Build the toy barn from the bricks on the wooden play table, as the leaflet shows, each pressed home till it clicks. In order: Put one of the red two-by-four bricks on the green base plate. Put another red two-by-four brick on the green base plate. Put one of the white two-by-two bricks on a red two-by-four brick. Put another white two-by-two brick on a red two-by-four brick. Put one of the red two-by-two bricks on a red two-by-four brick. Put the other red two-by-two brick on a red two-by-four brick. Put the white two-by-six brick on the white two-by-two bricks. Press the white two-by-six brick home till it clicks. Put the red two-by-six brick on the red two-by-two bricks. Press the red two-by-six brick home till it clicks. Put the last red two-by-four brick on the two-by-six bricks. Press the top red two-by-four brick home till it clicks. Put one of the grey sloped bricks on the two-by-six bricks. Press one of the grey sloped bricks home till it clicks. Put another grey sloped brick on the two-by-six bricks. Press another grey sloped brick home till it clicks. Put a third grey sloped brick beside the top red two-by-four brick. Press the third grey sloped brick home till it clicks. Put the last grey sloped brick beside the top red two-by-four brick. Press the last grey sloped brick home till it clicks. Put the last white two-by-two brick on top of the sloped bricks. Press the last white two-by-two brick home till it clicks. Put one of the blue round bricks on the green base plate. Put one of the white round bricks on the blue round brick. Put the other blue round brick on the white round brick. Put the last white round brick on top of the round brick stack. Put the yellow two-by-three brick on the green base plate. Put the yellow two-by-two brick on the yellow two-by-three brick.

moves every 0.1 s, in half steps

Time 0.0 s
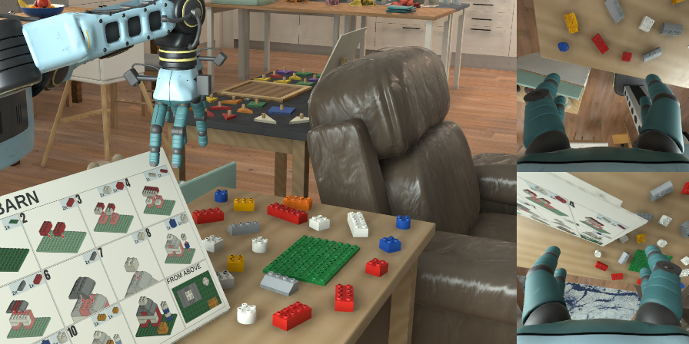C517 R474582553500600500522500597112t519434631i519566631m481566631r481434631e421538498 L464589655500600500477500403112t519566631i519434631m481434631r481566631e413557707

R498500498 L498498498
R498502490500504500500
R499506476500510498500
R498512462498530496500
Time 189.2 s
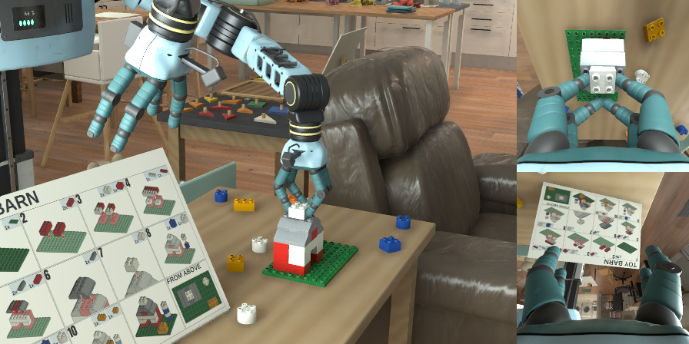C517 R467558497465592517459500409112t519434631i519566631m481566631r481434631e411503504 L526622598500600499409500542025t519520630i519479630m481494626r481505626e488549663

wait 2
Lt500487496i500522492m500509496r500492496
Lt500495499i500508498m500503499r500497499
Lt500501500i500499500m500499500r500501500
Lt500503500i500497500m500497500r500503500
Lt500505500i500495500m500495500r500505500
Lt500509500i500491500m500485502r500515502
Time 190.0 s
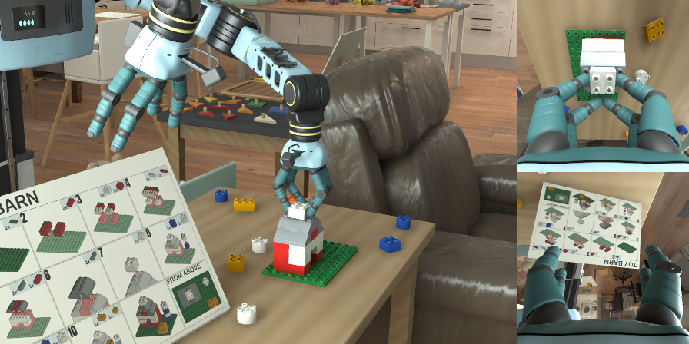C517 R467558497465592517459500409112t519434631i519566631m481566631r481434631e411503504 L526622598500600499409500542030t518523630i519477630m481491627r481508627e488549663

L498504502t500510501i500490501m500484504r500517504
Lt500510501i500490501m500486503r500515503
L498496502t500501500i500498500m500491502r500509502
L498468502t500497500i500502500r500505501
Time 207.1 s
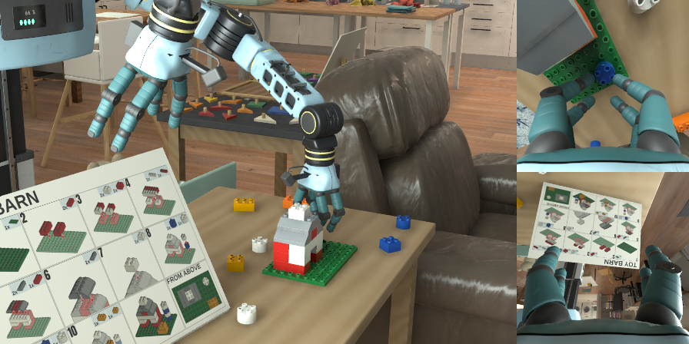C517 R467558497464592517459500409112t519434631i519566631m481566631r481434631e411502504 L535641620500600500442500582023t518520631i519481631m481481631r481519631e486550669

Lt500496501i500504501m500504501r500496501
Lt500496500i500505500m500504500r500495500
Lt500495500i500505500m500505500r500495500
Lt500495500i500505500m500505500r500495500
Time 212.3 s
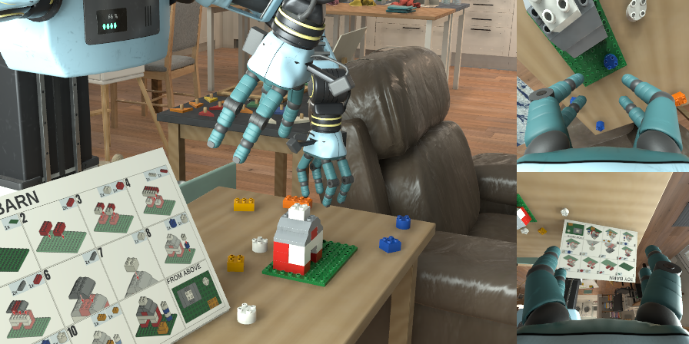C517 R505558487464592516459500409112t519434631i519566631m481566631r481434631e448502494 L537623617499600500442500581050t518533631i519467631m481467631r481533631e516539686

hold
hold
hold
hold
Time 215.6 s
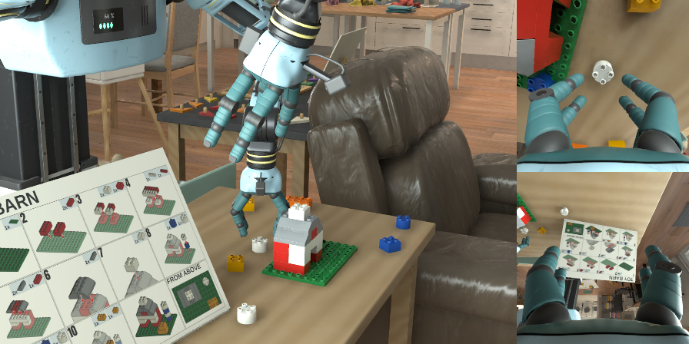C517 R504558487464592516459500409112t519434631i519566631m481566631r481434631e448502495 L506643618499600500400499500050t518533631i519467631m481467631r481533631e510551685

L498536500t500493499i500511498m500512498r500489498
L498526502t500496500i500504500m500505500r500495500
L498514500t500489500i500512500m500512500r500488500
Li500508501m500507501r500493501
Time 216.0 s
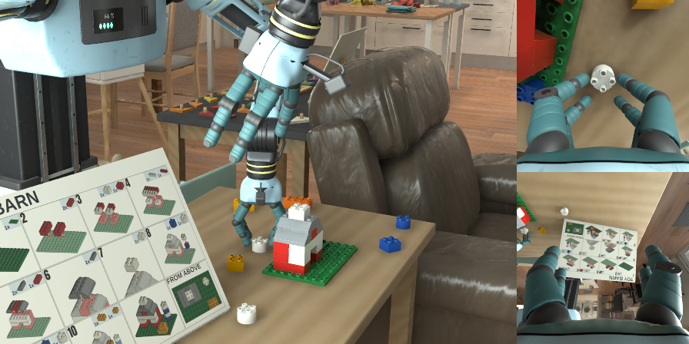C517 R504558487464592516459500409112t519434631i519566631m481566631r481434631e448502495 L506647618500600500400500500031t518524631i519476631m481477631r481523631e509553684

Lt500490497i500517495m500517495r500483495
Lt500480491i500532484m500531484r500469484
Lt500471485i500543472m500540473r500461473
L498496500t500472487i500541475m500528481r500472481
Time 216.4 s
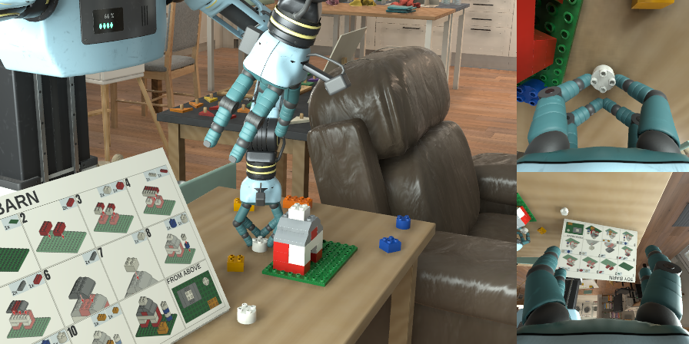C517 R504558487464592516459500409112t519434631i519566631m481566631r481434631e448502495 L506648618500600500400500500024t518520629i519480630m481495625r481505625e509554684

L498484500t500471487i500542474m500525483
L500464500500498498500t500472487r500476484
L514436503500490498500m500524484
L534414503498478500500t500473488i500541475r500476485
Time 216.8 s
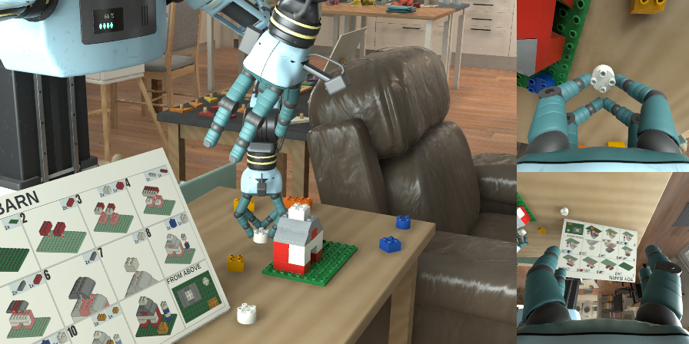C517 R504558487464592516459500409112t519434631i519566631m481566631r481434631e448502495 L507641618500600500400500497024t518520629i519480630m481495625r481505625e510551685

L570422509500462500500t500474488i500541476m500523485r500477485
L601446514500452500500i500540476
L609478515500452500500t501475489i500539477m500522485r500478485
L600500512500460500500r500479486
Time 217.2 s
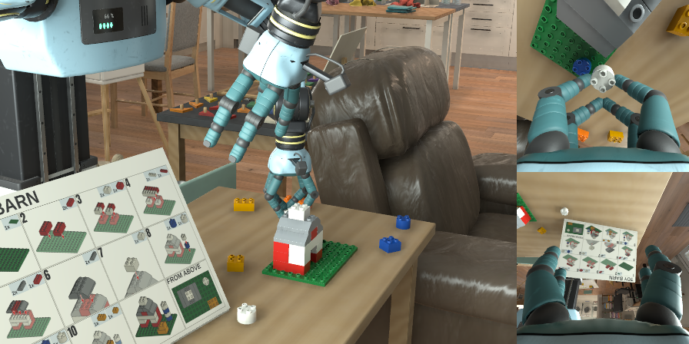C517 R504558487464592516459500409112t519434631i519566631m481566631r481434631e448502495 L522633620500600500404500472024t519520629i519479630m481495626r481505626e511545689

L566520509500474500500i500539478m500521486
L534530505
L510528502
L500520500t499476490i500538479r500480487
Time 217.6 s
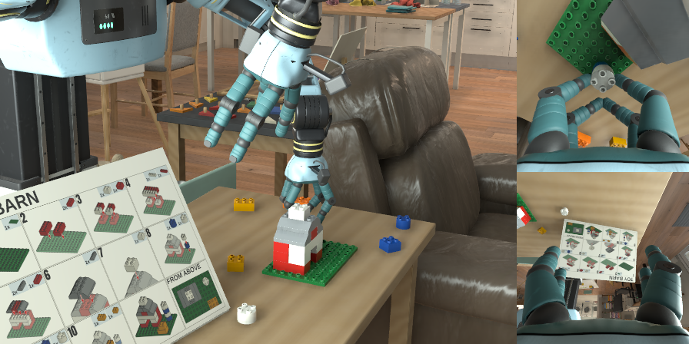C517 R504558488464592516459500409112t519434631i519566631m481566631r481434631e448502494 L529637621499600500407499465025t519520629i519479630m481495626r481505626e512546687

L498510500
hold
hold
hold
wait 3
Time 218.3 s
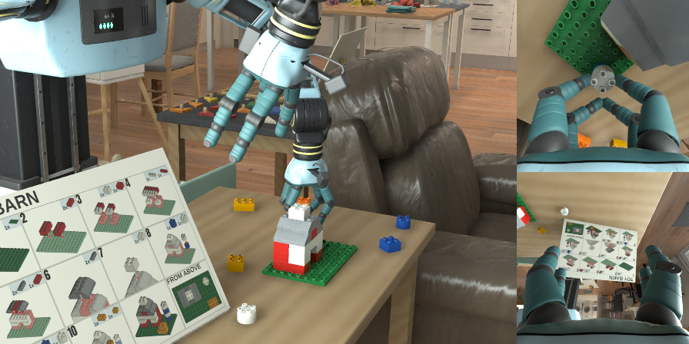C517 R504558487464592516459500409112t519434631i519566631m481566631r481434631e448502495 L529638621500600500406500465025t518520629i519479630m481495626r481505626e512547687

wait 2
L498502506500498498500
L500504510
L500506510
hold
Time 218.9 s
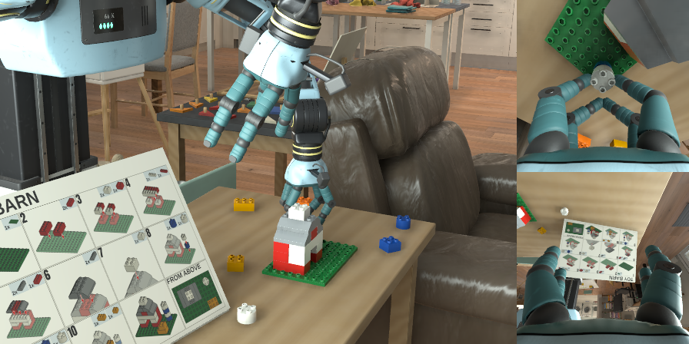C517 R504558488464592516459500409112t519434631i519566631m481566631r481434631e448502495 L529639622501600500407500464025t518520629i519479630m481495626r481505626e511547687

L498504502
hold
L498502500
L498504500e506498494
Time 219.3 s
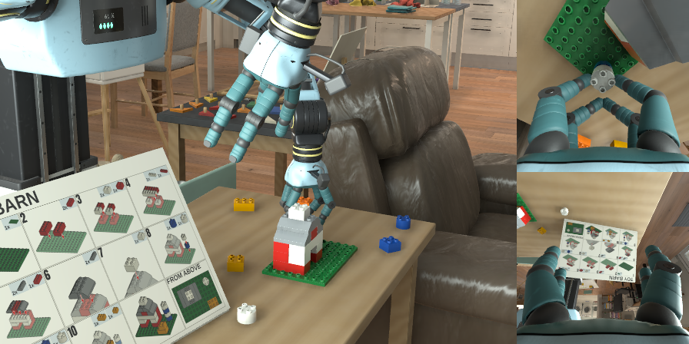C517 R504558487464592516459500409112t519434631i519566631m481566631r481434631e448502495 L529640622500600500407500464025t518520629i519479630m481495626r481505626e511547687

L498504502
L498506500
L498506500
L498510500
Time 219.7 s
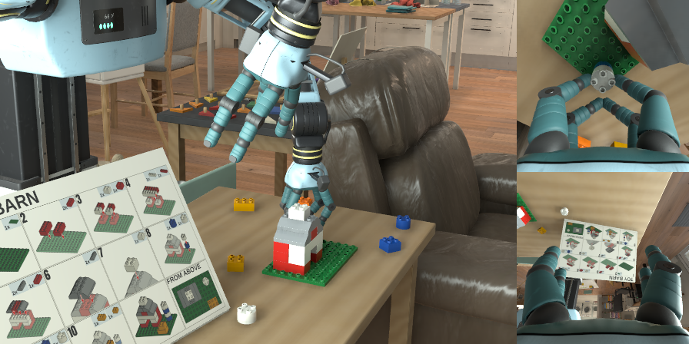C517 R504558487464592516459500409112t519434631i519566631m481566631r481434631e448502495 L529641622501600500407500464025t518520629i519479630m481495626r481505626e512547687

L498512502
L498514502
L498516502
L498516500
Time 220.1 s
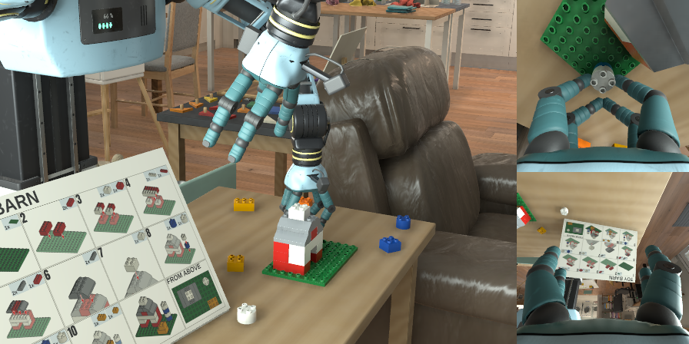C517 R504558487465592516459501409112t519434631i519566631m481566631r481434631e448503495 L529642622501600499407501464024t518520629i519479630m481495626r481505626e512547686

L498508500
L498502502
L498500502i499538478
hold
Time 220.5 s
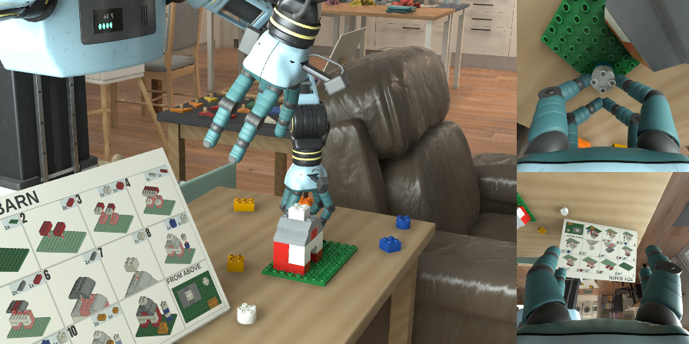C517 R504558487464592516459500409112t519434631i519566631m481566631r481434631e448503495 L529642622501600499407501464025t518520630i519480630m481495626r481505626e512547686

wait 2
Lt501482494i499530486m500516491r500484491
Lt500494498i500511496m500506497r500494497
Lt500501500i500499500m500499500r500501500
Lt500503500i500497500m500497500r500503500
Lt500504500i500495500m500496500r500504500
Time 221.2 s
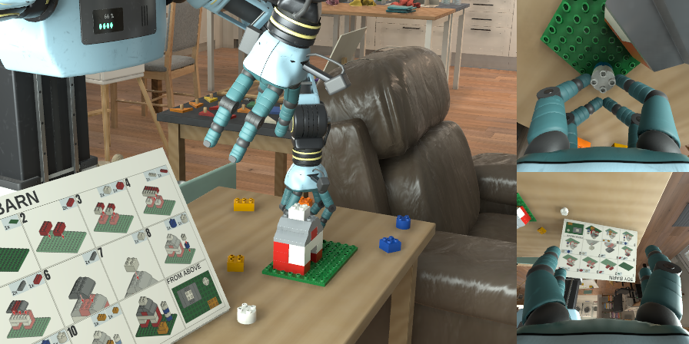C517 R504558487464592516459500409112t519434631i519566631m481566631r481434631e448503495 L529642622501600500407501464028t518522630i519478630m481493626r481507626e512547686

Lt500507501i500493500m500485503r500514503
Lt500506501i500495500m500483504r500516504
Lt500502501i500498501m500485504r500515504
L498494500m500491502r500510502
